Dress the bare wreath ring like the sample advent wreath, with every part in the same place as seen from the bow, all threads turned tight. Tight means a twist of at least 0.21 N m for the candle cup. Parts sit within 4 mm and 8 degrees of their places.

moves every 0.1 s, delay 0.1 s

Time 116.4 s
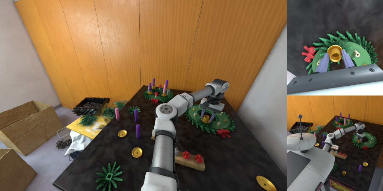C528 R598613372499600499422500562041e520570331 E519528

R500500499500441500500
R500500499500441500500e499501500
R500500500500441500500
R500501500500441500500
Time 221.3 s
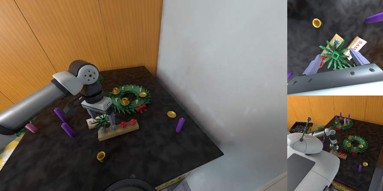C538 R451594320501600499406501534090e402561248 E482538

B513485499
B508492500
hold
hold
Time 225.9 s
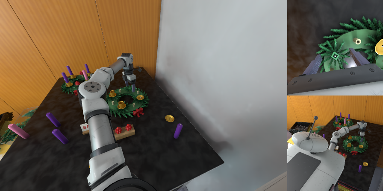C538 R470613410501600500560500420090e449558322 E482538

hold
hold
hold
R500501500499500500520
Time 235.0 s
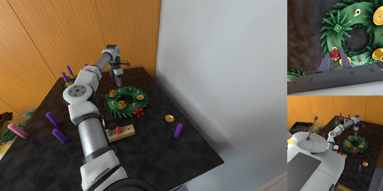C538 R451601405500600499557499418031e442559317 E482538

R500511500
R499510500
R499509500
R500510500
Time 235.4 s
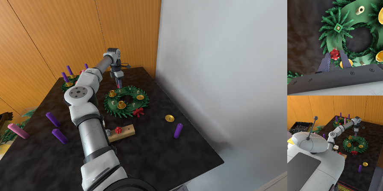C538 R451605405500600498557499418031e441560317 E482538

R500510500
R500506500
hold
R500501500
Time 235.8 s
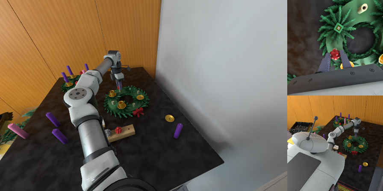C538 R451608405500600498557499418031e440562317 E482538

hold
R500501500500500500510
hold
hold
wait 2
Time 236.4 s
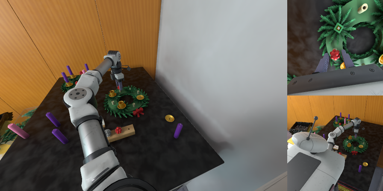C538 R451608405500600498557499418041e440562317 E482538

hold
R500487500
R500474497500500500509
R501465484500501500500
R501467469500503500500
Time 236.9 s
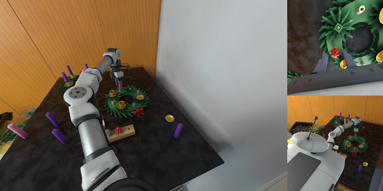C538 R451603404499600498557499418050e441559317 E482538

R501476456500504500500
R502488449500504500500
R502496445500504500500
R502499444500504499500
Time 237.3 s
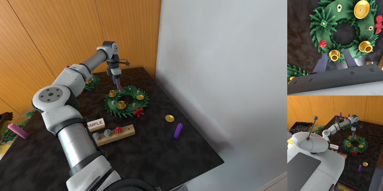C538 R452593386499600499552500415050e425552299 E482538

R502500444499505499500
R502501444499505499500
R502501444499504500500
R501500444499504500500
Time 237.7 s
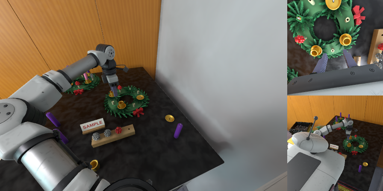C538 R453592363500600500547500412050e414551281 E482538

R502500444499504499500
R502500444499505499500
R502500444499505499500
R502501444499504500500
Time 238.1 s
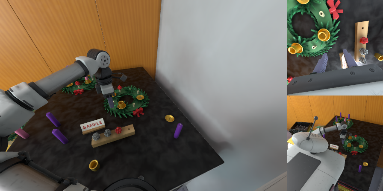C538 R453592343500600500542500409050e409551267 E482538

R502502445499504500500
R502504448499504500500
R501508459499503499500
R501511472499502499500
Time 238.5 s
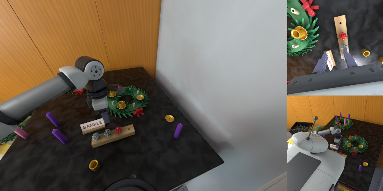C538 R454592321499600500536500407050e405554249 E482538

R501509486
R501504495
hold
hold
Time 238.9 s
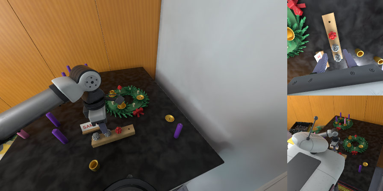C538 R454596313500600499535499406050e404557242 E482538

R500509499500501500500
R500519499500501499500
R500525499
R500527500
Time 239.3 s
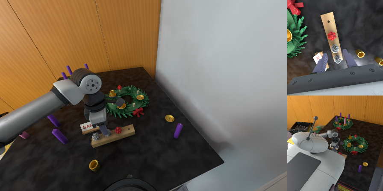C538 R454599313500600499534499406050e403559242 E482538

R500525500
R500520500
R500511500
R500504500
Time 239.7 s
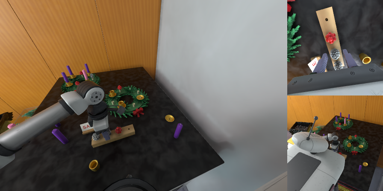C538 R454609313501600499534499406050e402564241 E482538

hold
R500500500500500500494
hold
hold
R500500500500500500494
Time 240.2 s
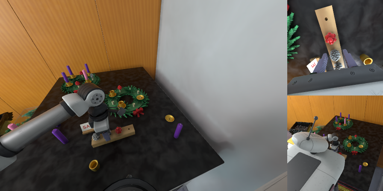C538 R454610313501600499534499406044e402565241 E482538

hold
R500500500500500500494
hold
R500500500500500500494
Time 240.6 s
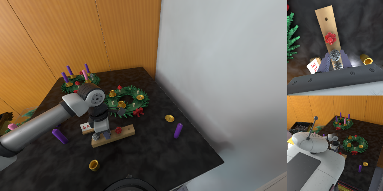C538 R454610313501600499534499406032e402565241 E482538

hold
R500500500500500500496
hold
R500500500500500500496
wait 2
R500487500
R500473501
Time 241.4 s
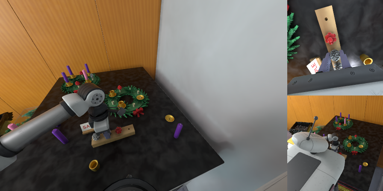C538 R454610313501600499534498406029e402564241 E482538

R503460507
R506456515
R510462528500504500500
R514473539500508500500
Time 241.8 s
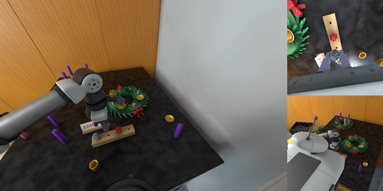C538 R456594317501600499534499406029e404555249 E482538

R518485547500510500500
R519494550501510500500
R519499551501509500500
R518501551501509500500
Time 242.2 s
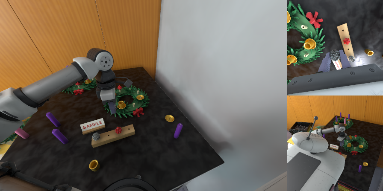C538 R463588336501600499520498402029e410551270 E482538

R519501551501509500500
R519501551501509500500
R519501552501509500500
R518501552500509500500
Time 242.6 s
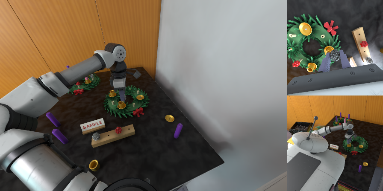C538 R470588354501600498509498400029e416551285 E482538

R518501552500509500500
R519501551501509500500
R519501551501509500500
R518503551501508500500
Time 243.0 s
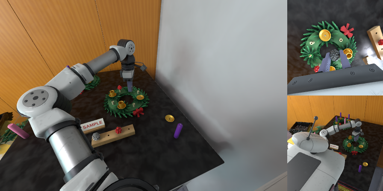C538 R479588378501600498495498400029e433552307 E482538

R517511549501508500500
R515519544501509500500
R510524530
R505524516
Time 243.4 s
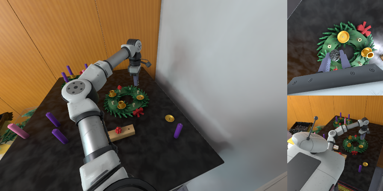C538 R485592395501600498484498401029e445554318 E482538

R500516506
R500507502
hold
R500500500
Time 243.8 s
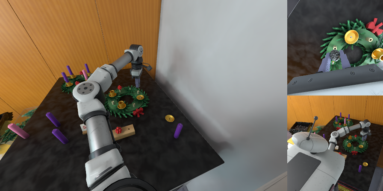C538 R487599399501600498482499402029e448558321 E482538

R499501500
R499505500500500501500
R499510500
R499511500
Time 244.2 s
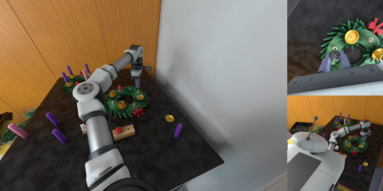C538 R486599399501600498482498402029e447558321 E482538

R499511500
R500510500
R500510500
R500510500
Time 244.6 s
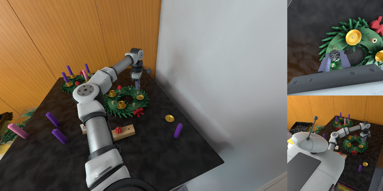C538 R486604399500600498482498402029e446560321 E482538

R500510500
R500506500
hold
hold
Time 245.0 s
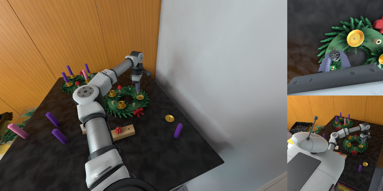C538 R486608399500600498482498402029e445562321 E482538

R500500500500500500512
hold
hold
hold
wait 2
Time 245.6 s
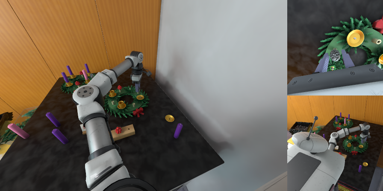C538 R486608399500600498482498402041e445562321 E482538

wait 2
R500487500
R502473498500500500529
R511464487
R522467475
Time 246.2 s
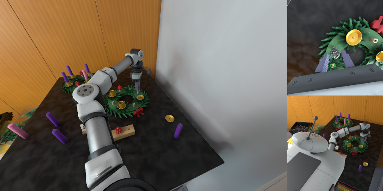C538 R486602399500600498482498402041e447559320 E482538

R530477465
R535489459
R536497456
R537499456
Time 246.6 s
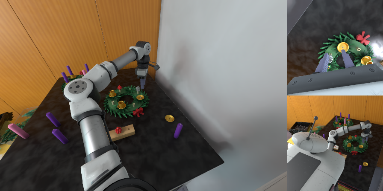C538 R497592386500600499482499402041e444553317 E482538

R538500456
R538500456500499500500
R538500456
R538501456
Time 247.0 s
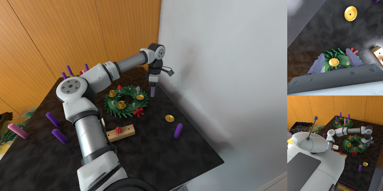C538 R514592366499600499483499401070e443549314 E482538

R537504457
R536510458
R531523464
R524535472
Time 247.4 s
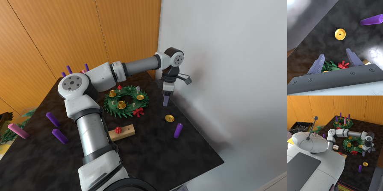C538 R528594350499600499483499401070e446548315 E482538

R513537484
R506531493
R502518498
hold
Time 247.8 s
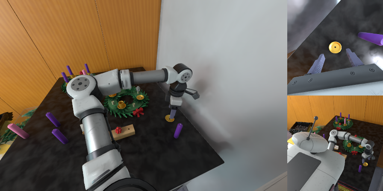C538 R534607342500600499483499401070e448551318 E482538

hold
hold
hold
R499511501500499500500
R499521501
